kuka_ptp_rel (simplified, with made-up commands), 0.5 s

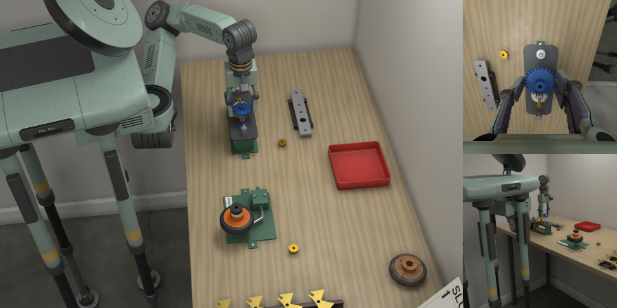R joints -73 108 50 131 49 105 31, 490 4 146, 0 0 -100, -98 18 0, 56. Torso joints 545. Base. Camera 122 -1267 1337, 17 67 -72, 96 -29 -4

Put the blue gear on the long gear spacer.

PTP_REL {A1 -0.37, A2 0.12, A3 0.61, A4 0.52, A5 0.30, A6 -0.77, A7 0.24}
GRIP(44.9)
